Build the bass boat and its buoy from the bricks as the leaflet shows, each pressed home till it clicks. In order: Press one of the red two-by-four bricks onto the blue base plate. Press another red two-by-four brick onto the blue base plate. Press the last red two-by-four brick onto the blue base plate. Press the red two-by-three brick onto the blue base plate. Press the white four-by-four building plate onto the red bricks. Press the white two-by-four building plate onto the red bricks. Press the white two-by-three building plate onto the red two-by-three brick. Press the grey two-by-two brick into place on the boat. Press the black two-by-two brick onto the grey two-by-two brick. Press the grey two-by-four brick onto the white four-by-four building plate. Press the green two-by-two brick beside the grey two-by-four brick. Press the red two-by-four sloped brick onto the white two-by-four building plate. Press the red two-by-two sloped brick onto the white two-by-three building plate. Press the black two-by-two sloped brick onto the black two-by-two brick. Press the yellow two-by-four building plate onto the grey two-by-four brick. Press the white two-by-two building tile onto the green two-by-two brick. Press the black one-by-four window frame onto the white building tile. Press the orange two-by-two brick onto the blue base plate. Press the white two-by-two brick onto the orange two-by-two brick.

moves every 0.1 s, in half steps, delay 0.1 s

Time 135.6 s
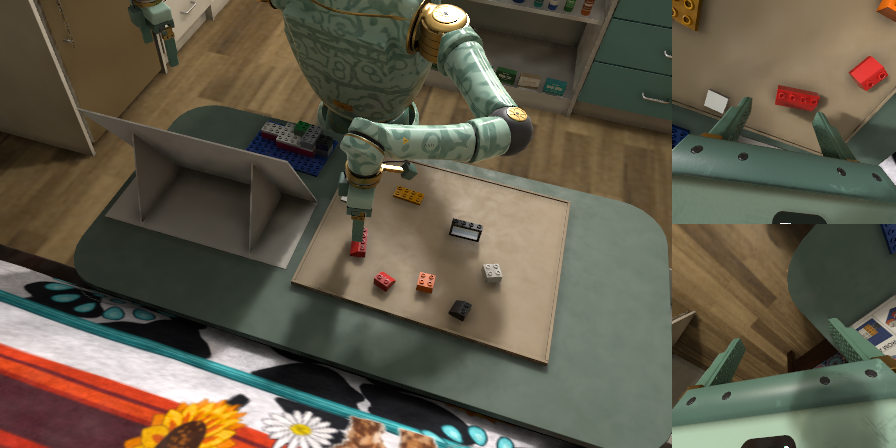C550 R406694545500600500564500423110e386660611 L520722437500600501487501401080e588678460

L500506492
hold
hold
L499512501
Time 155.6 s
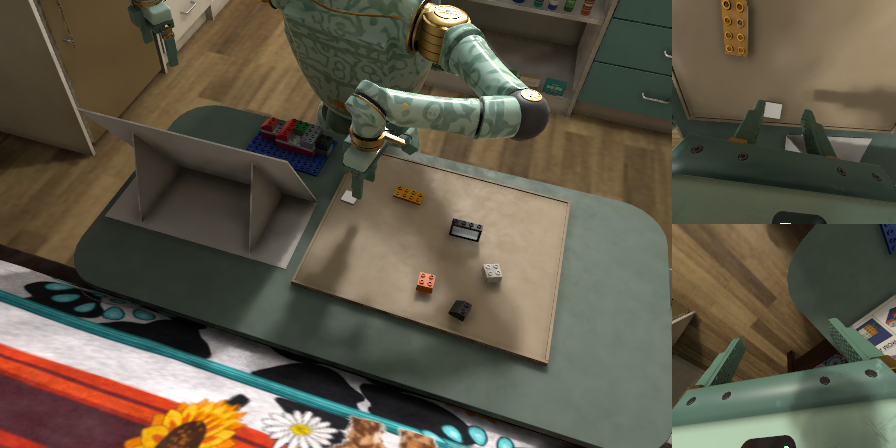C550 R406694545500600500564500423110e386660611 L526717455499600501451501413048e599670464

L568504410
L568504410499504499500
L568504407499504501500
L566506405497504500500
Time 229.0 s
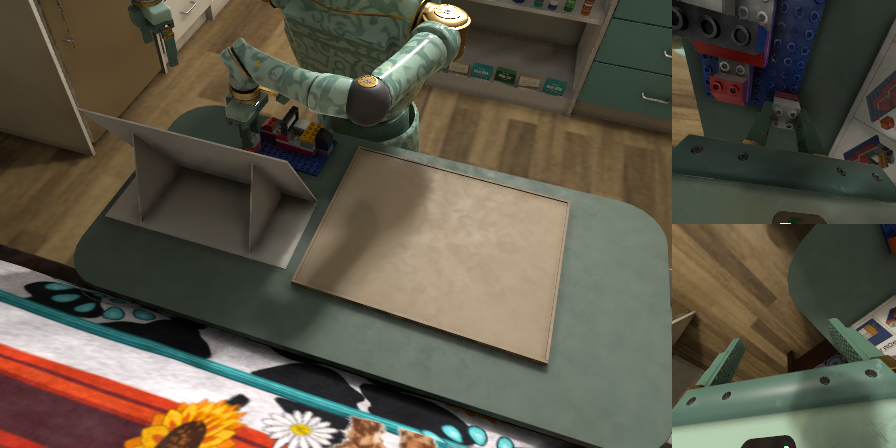C550 R406694546500600500564500423110e386660611 L458727508498600501461500408030e522669472

L501514501
L501514501
hold
L501508501
L501502501
hold
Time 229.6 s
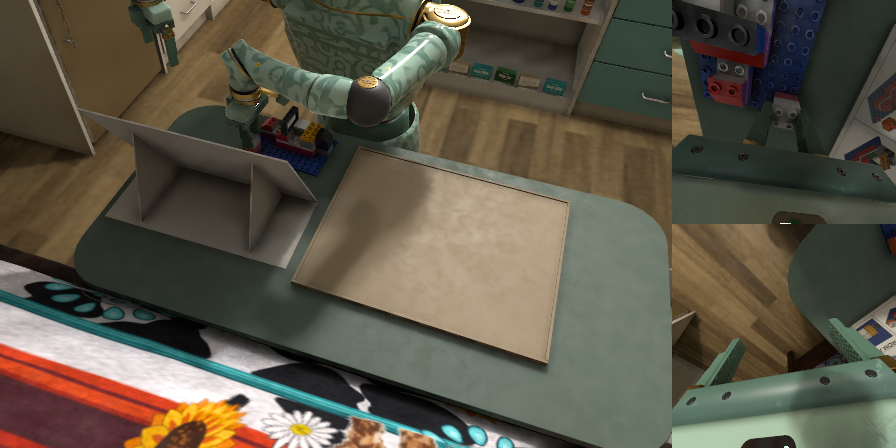C550 R406694545500600500564500423110e386660611 L458727508498600501461500408030e522669472

hold
L501502501500500500512
hold
L501502501
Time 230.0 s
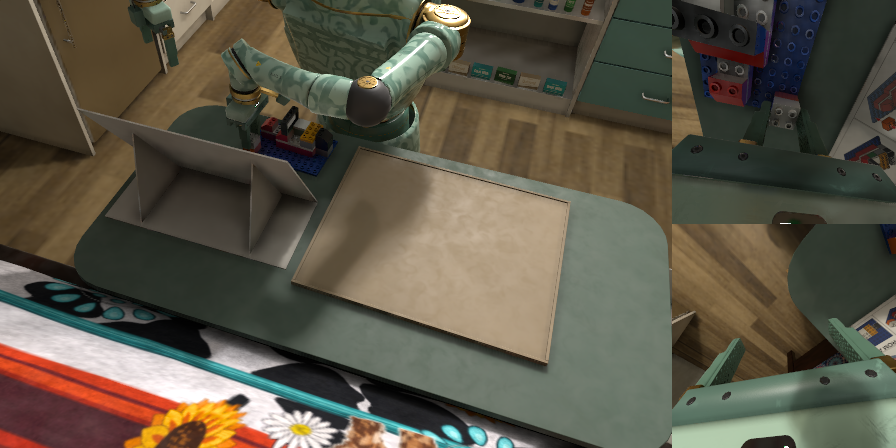C550 R406694545500600500564500423110e386660611 L458728508498600501461500408042e522669472

hold
L500494500
L500474500
L501448501
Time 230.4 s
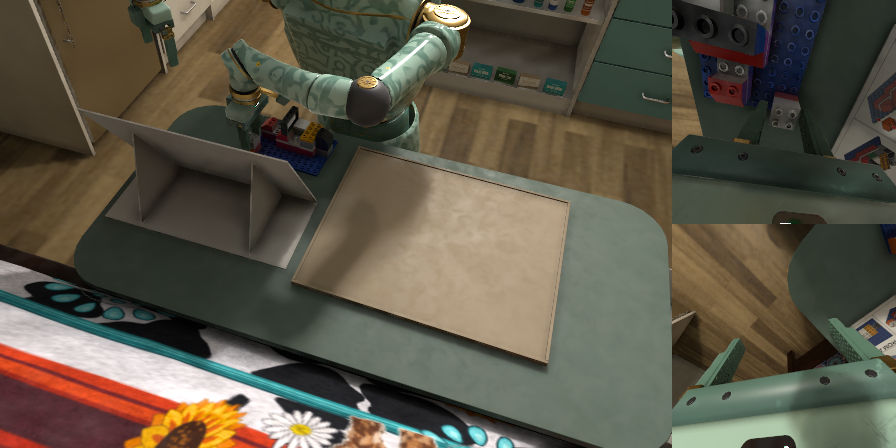C550 R406694545500600500564500423110e386660611 L458726508498600501461501408042e522668472

L501420501499500499500
L506402500
L521396504
L543404505500498500538
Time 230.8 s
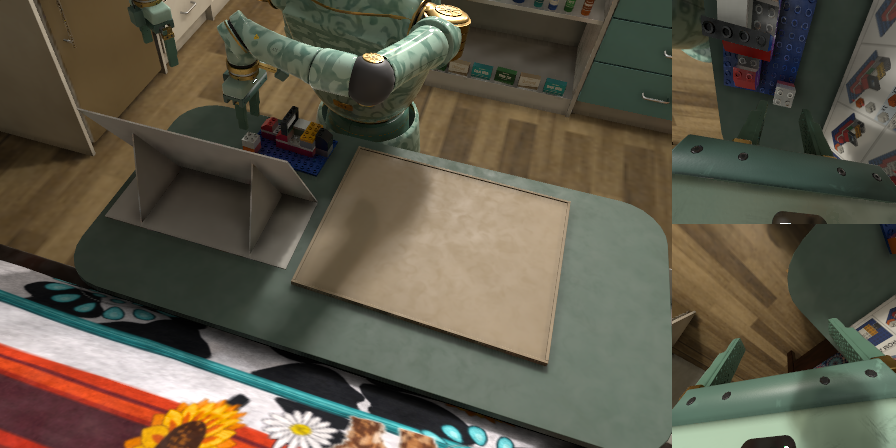C550 R406694545500600500564500423110e386660611 L459706508498600501461500408042e524653473

L567424509
L582448510
L575468509e553476482
L557484507
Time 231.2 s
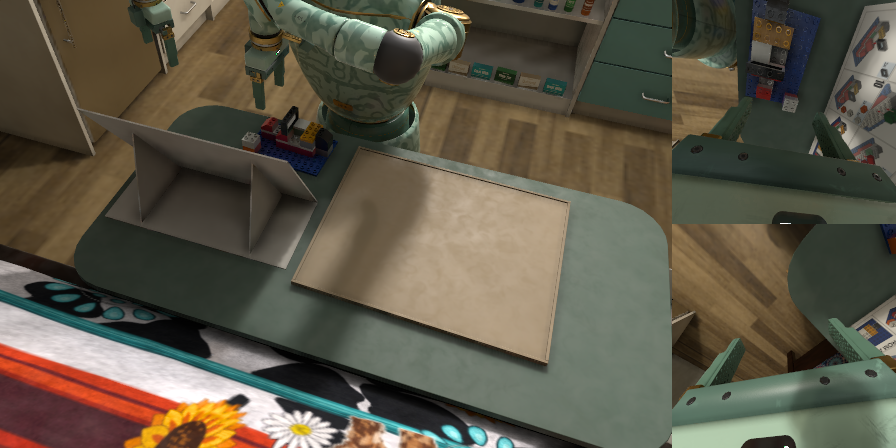C550 R406694545500600500564500423110e386660611 L475693510497600500461499408080e536643470

L531494505
hold
hold
hold
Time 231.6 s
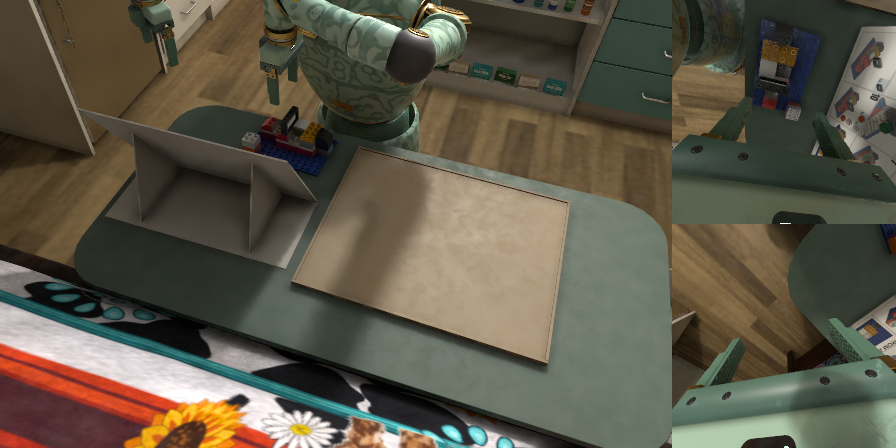C550 R406694545500600500564500423110e386660611 L478693511498600501461500408080e539642469

hold
hold
hold
hold
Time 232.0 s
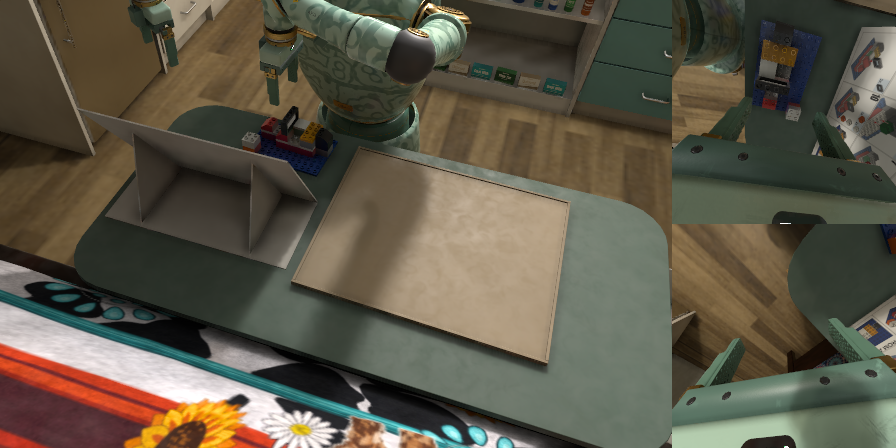C550 R406694545500600500564500423110e386660611 L478693511498600501461500408080e538642469

hold
hold
hold
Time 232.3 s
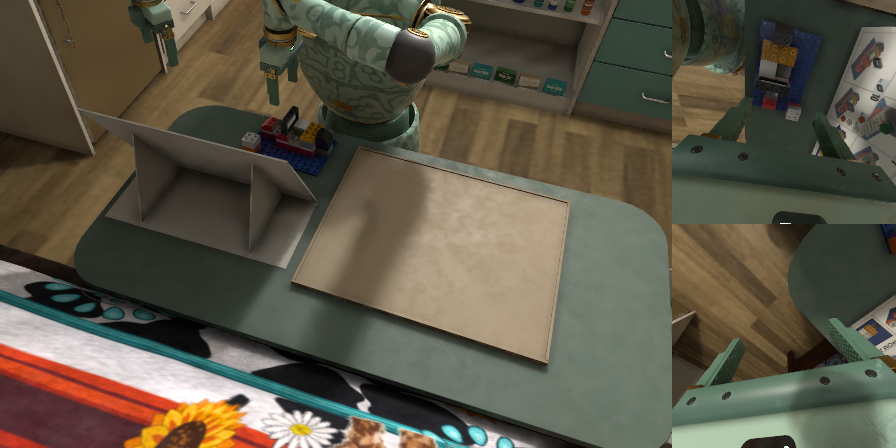C550 R406694545500600500564500423110e386660611 L478693511498600501461500408080e538642469

hold
hold
hold
hold
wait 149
done
